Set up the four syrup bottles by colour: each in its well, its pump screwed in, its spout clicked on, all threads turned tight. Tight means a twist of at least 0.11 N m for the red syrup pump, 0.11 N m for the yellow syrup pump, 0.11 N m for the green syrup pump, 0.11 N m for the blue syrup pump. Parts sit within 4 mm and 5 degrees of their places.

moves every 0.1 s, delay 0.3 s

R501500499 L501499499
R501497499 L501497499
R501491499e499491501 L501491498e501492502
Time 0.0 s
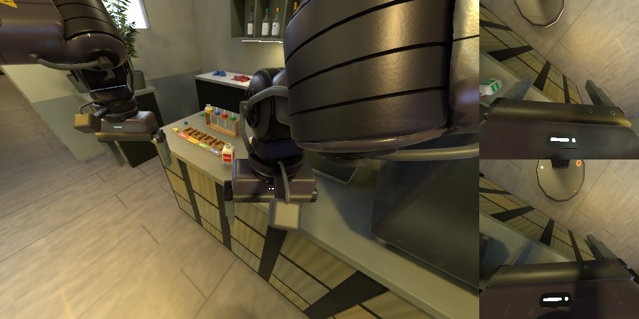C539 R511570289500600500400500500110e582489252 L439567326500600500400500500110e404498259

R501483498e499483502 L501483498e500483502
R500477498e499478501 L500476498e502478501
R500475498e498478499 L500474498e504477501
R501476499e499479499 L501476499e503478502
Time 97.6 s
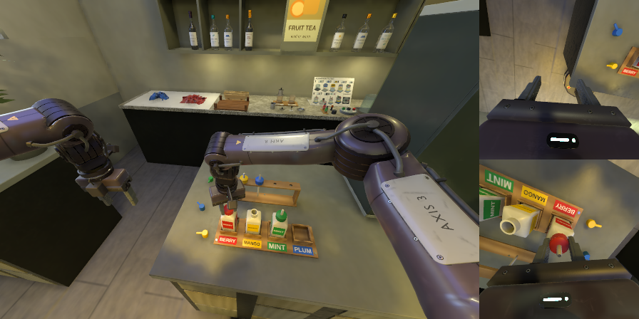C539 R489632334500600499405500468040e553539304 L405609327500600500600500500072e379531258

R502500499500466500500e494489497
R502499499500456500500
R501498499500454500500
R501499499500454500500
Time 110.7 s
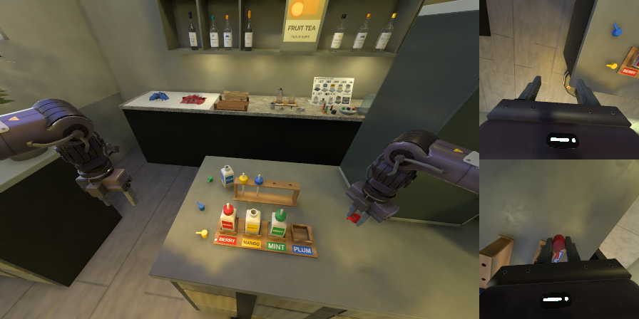C539 R592624322500600500540500408024e625545256 L404610327500600500600500500072e378531259

R448486505500482501500e472474529
R448488506500482501500e470480529
R447490506500482500500
R446492506500482500500
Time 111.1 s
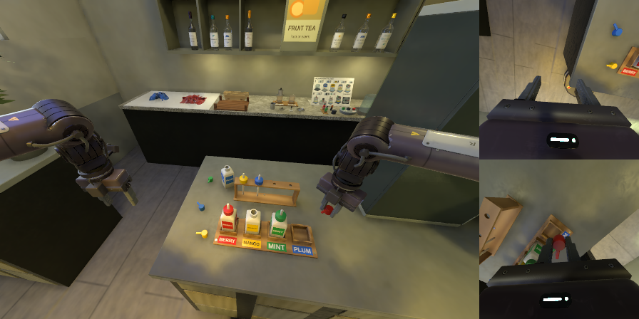C539 R569617325501600500564499423024e617533268 L405610327500600500600500500072e378531259

R446494505500482501500e461484526
R446496505500482501500e456481523
R447496505501482501500e455488522
R447498505501482501500e455494521
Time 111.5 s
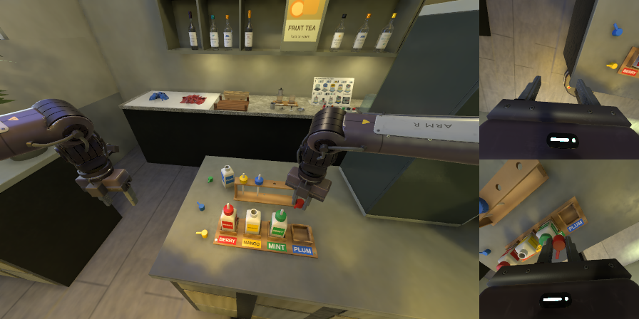C539 R545613328501600500583499444024e602526281 L405610327500600500600500500072e378531258

R447498505500482501500
R447498505500482500500
R447499505500482500500
R448500504501482501500
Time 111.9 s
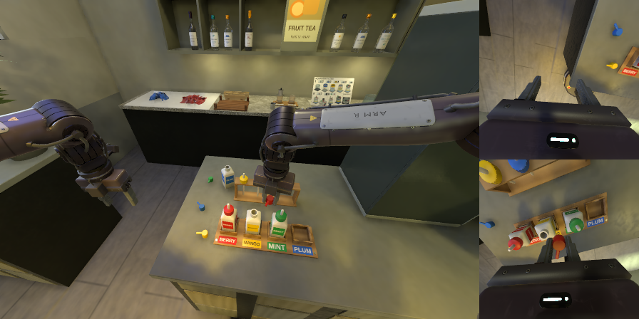C539 R521612331500600500595500469024e583520290 L405610327500600500600500500072e378531258

R452501504501483501500
R464503503500486501500
R477505501500490500500
R490504500
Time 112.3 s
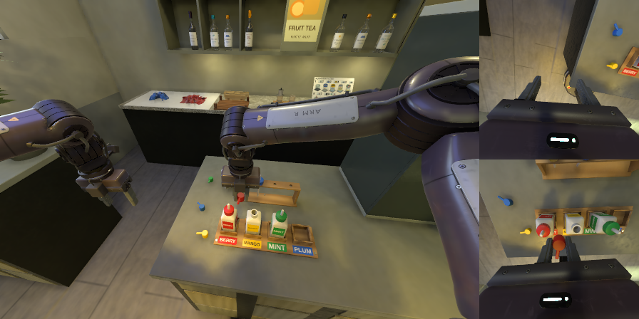C539 R498612333500600500600500496024e562520296 L405610327500600500600500500072e379531258

R499502500
R503501499500500501500
hold
hold
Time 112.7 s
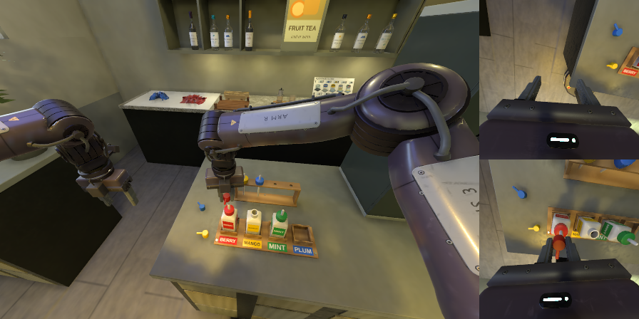C539 R488614334501600500600499509024e551521297 L405610327500600500600500500072e379531258

hold
hold
R501499499
R502502498
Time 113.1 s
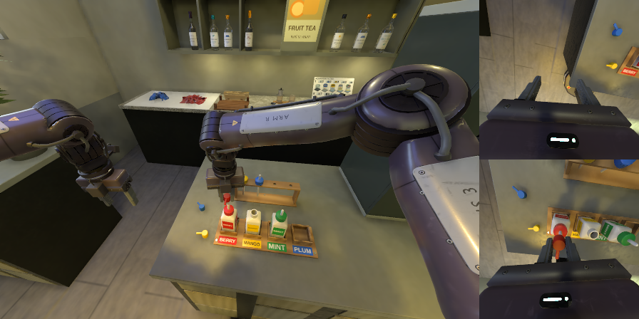C539 R488615334500600500600500509024e551522297 L405610327500600500600500500072e378531258

R502507497
R502511497
R502511498
R502508498
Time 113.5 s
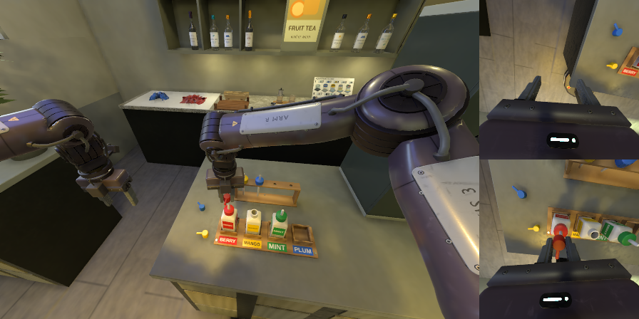C539 R489616334500600500600500509024e551522297 L405610327500600500600500500072e379531258

R501506498
R501504499
hold
hold
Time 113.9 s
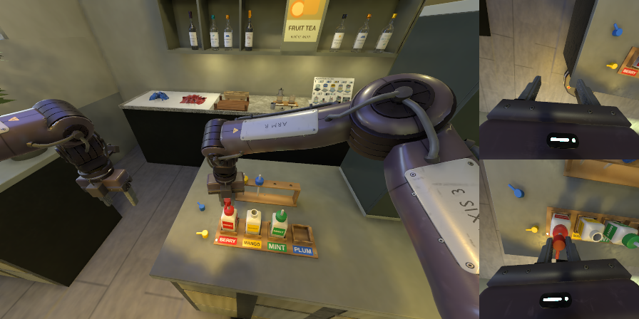C539 R489620334500600500600500509024e551524298 L405610327500600500600500500072e379531258

hold
R501498499
R501494499
R501489499
R502487498
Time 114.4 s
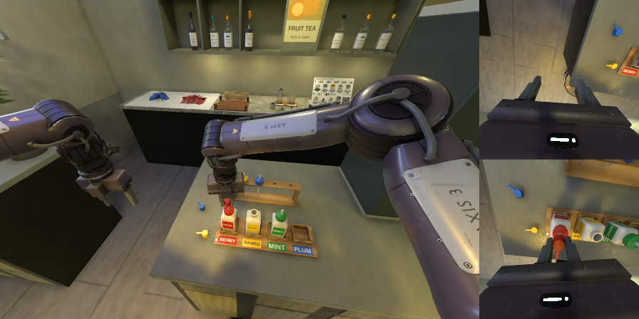C539 R489620334500600500600500509024e551525299 L405610327500600500600500500072e379531259

R502490497
R501495498
hold
hold
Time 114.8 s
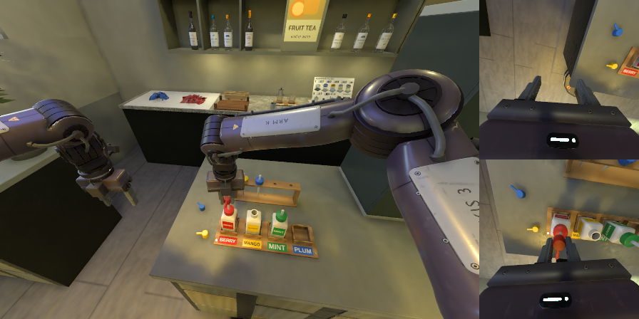C539 R489617334500600500600500509024e551523297 L405610327500600500600500500072e379531258

hold
hold
hold
hold
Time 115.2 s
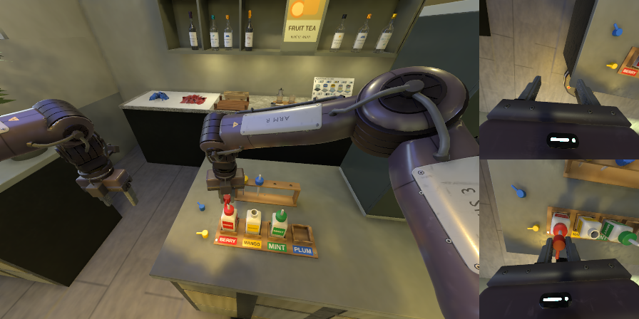C539 R489616334500600500600500509024e551522297 L405610327500600500600500500072e379531258

hold
R503499499
R504499499
hold
hold
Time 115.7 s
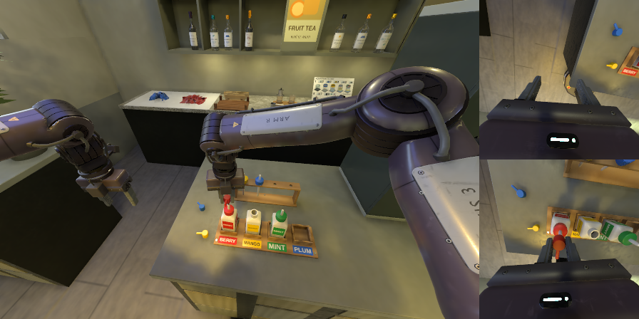C539 R489616334500600500600500509024e551522297 L405610327500600500600500500072e379531258

hold
R502506498
R503513498
R503513499
R502509499
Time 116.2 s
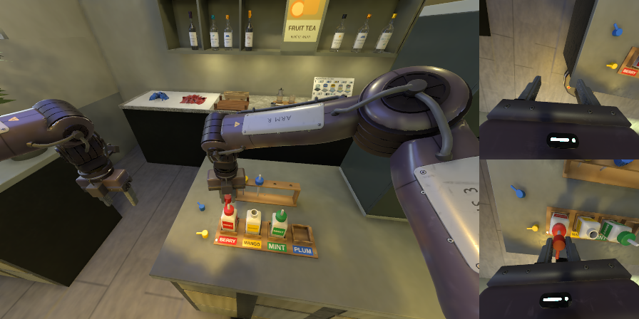C539 R489616334500600500600500509024e552522297 L405610327500600500600500500072e379531258

hold
R501501498
hold
hold
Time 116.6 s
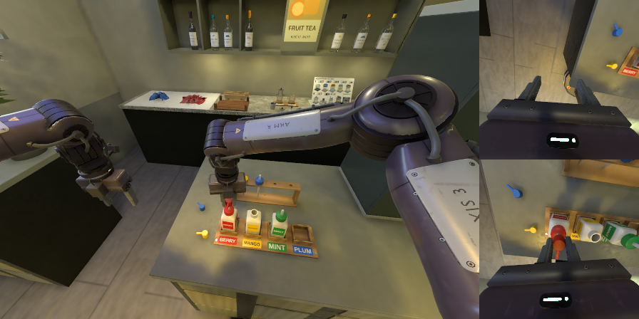C539 R490621334500600500600500509024e552525299 L405610327500600500600500500072e379531258

R502503499
R502506499
R501509499
R501510499
R502512498
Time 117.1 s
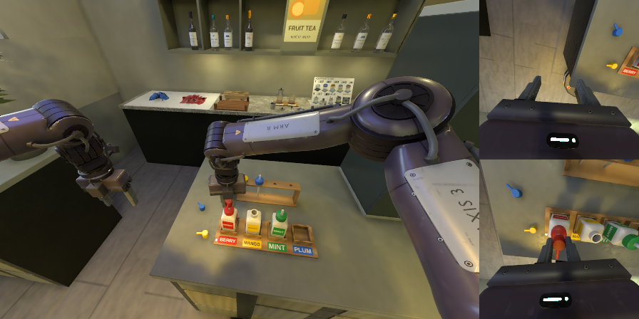C539 R490622334500600500600500509024e552525299 L405610327500600500600500500072e379531258

R502515498
hold
R503514499
R503508499
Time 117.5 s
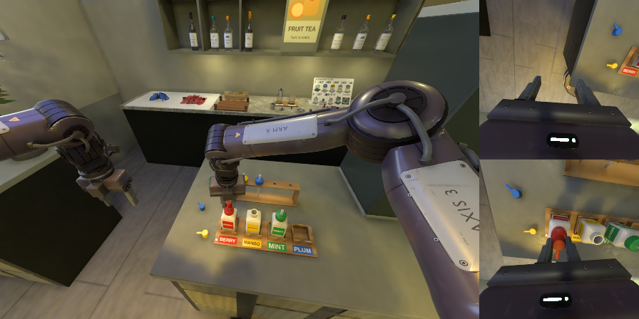C539 R490623335500600501600500508024e552527300 L405610327500600500600500500072e379531260

R503502499
R503498499
R503496498
hold
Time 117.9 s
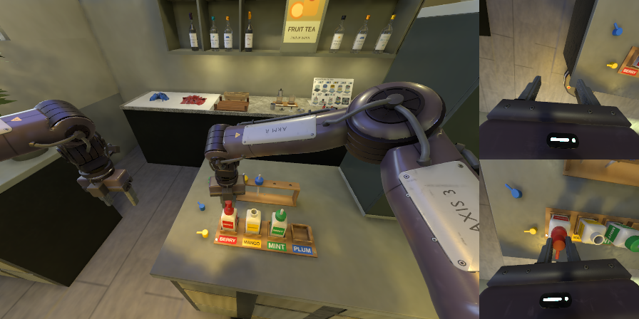C539 R489623335500600500600500508024e552527301 L405610328500600500600500500072e379531260

hold
hold
hold
hold
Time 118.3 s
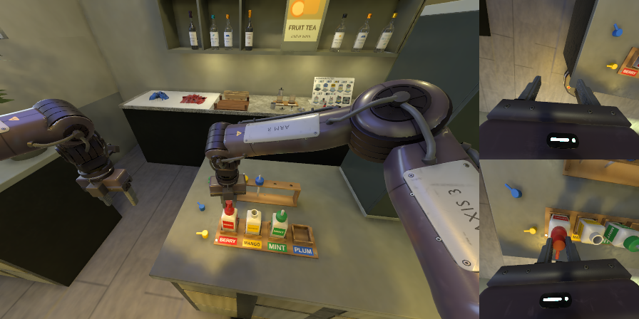C539 R490622333500600499600501509024e553526299 L405610327500600500600500500072e379531258

hold
hold
R502501498
R501503498500500499520
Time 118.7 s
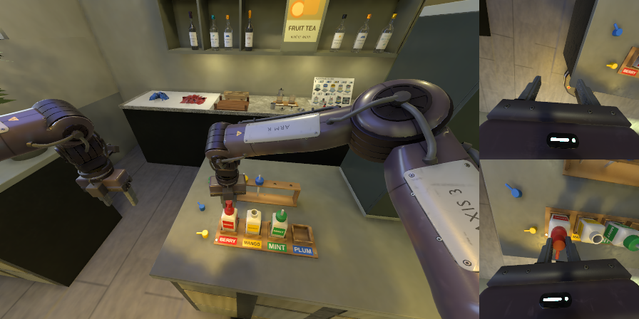C539 R490622334500600500600500509024e553526299 L405610327500600500600500500072e379531258

hold
R502500499
hold
hold
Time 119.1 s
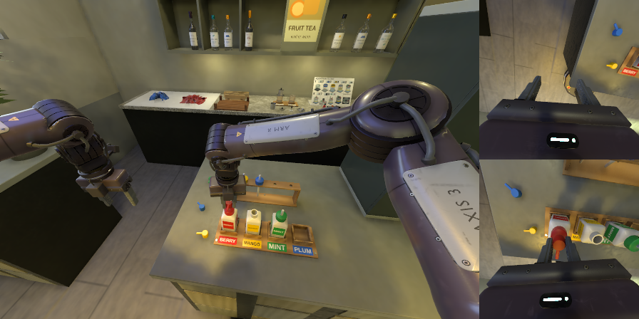C539 R490623334500600500600500509024e552526299 L405610327500600500600500500072e379531258

hold
R501498498
R500492498
R500485499
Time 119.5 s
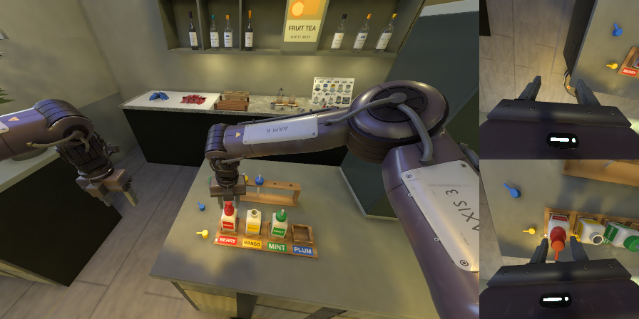C539 R490623334500600500600500509044e552526299 L405610327500600500600500500072e379531258

R501477499
R502473499
R502479498
R502487498
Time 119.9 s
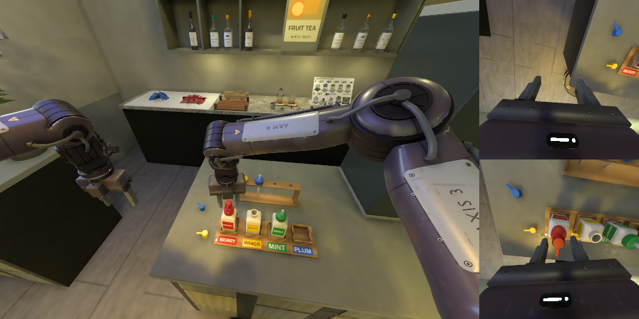C539 R490620334500600500600500509044e552525299 L405610327500600500600500500072e379531258

R501494499
hold
R501499499
hold
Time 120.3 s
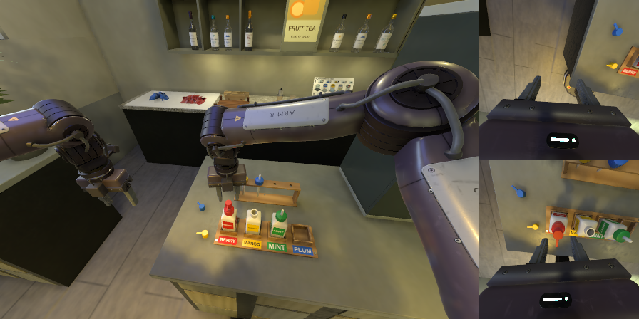C539 R490611334500600500600500509044e553521297 L405610327500600500600500500072e379531259

B500500499
B500501492
B500503479
B500506465
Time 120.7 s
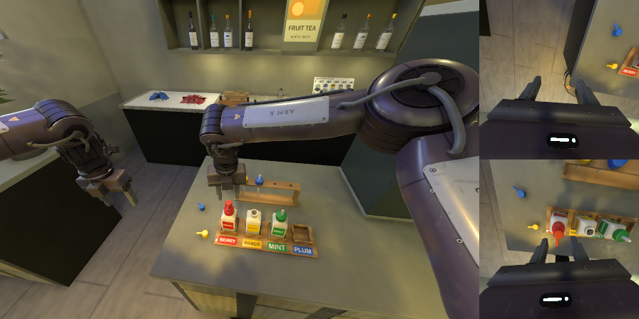C539 R490611334501600499600499509044e553520296 L405610327500600500600500500072e379531258

B500508452
B500509442
B500510434
B500510430
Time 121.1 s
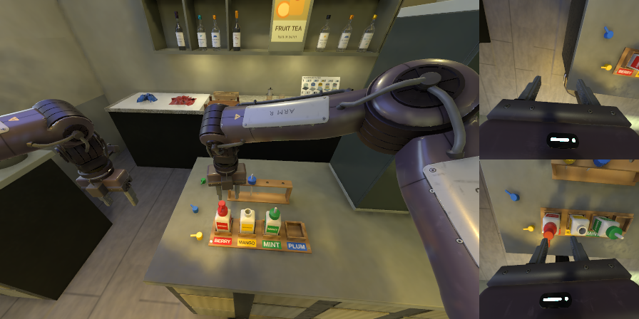C539 R490611334501600500600499509044e551520298 L405610327500600500600500500072e378531256

B501510429
B501510431
B500510436
B500509444
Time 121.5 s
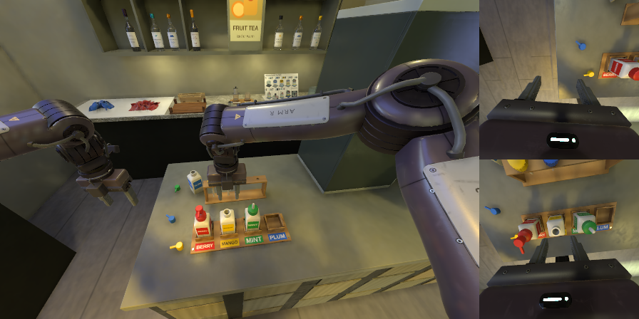C539 R490611334501600499600499509044e551520298 L405610327500600500600500500072e378531255

B500507455
B500505468
B500502483
hold
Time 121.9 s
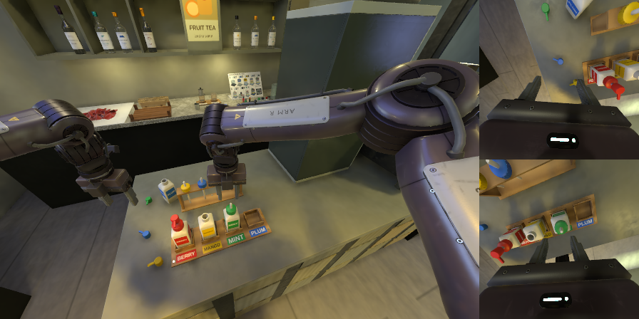C539 R490611334500600499600500509044e551520297 L405610327500600500600500500072e378531256

hold
hold
hold
hold
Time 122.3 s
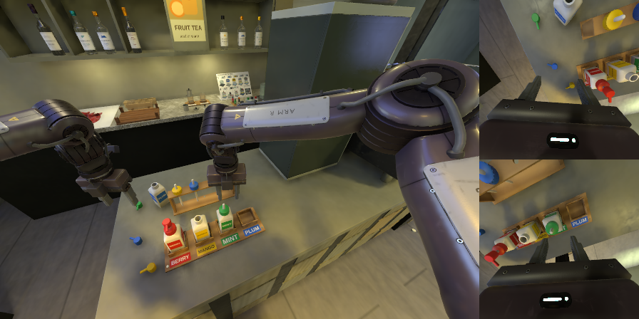C539 R490611334500600500600500509044e553520296 L405610327500600500600500500072e379531258

hold
R510499495 L502503507500504500504
R520499490 L502508518500509500500
R531499485 L503512529500514500500
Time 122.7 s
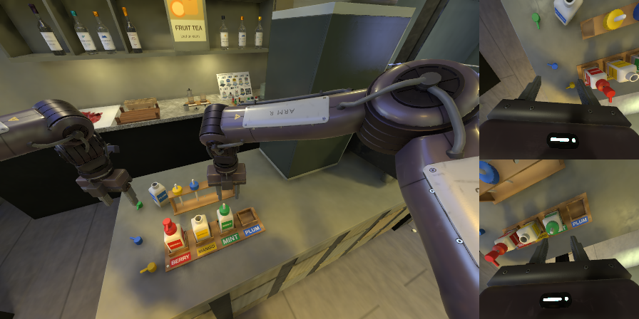C539 R490611334501600500600499509044e553520296 L405610327500600500600500500072e379531258

R540499481 L503516538501518500500
R545499478 L503519543501520501500
R546499477 L503520545501521501500
R546499477500500500500e542497484 L502519545501522500500
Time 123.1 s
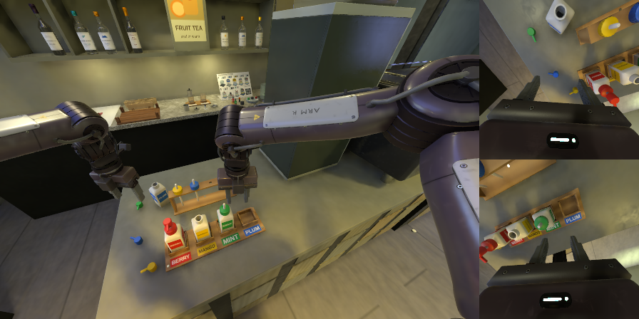C539 R500611329500600500600500509044e562519296 L406615337501600499599499484076e383530266

R546499477e541498480 L501518542501521500500e534520540
R546498477 L501514533501516500500e530523532
R546499476 L501511522501511500500e525517523
R546499476 L501504512501506500500e517510514
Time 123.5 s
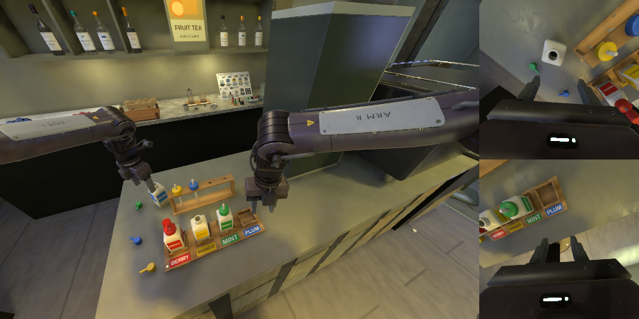C539 R519611319500600500600500509044e581518289 L406624357500600499588500453076e396532283

R547499477500500500500 L501501504501503500500
R546498477 L501499500
R545498478 L501499499
R542499480
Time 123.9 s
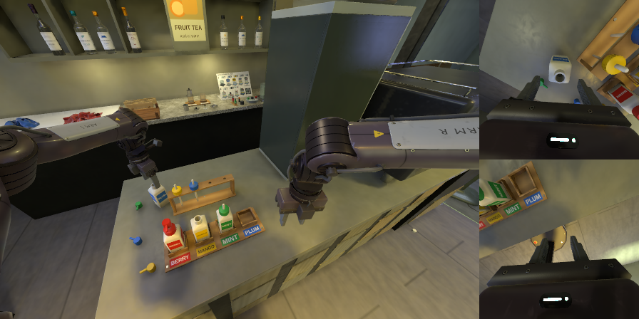C539 R540610310500600500600500509044e601519277 L406628366500600500581500441076e405538292

R536500482
R526500487
R517499491e508506486
R508499495
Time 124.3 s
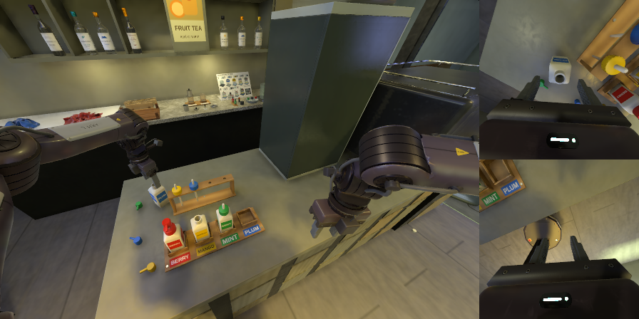C539 R558610301499600500600501509044e617527261 L406628367500600500580500440076e405539293

hold
hold
hold
hold
